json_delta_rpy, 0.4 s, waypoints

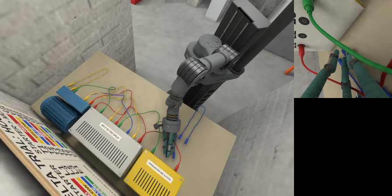R 436 498 22, 28 78 -57, 72 -56 -41, 24. Base. Camera 586 518 831, -13 -43 -90, -97 25 3

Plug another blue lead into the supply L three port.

{"arm": {"position": {"x": 2.0, "y": 0.2, "z": -3.0}, "rotation": {"roll": -0.5, "pitch": 0.4, "yaw": 0.0}, "grip": 0.00}, "base": {"forward": 0.1, "left": 0.0, "turn_left": 0.0}}
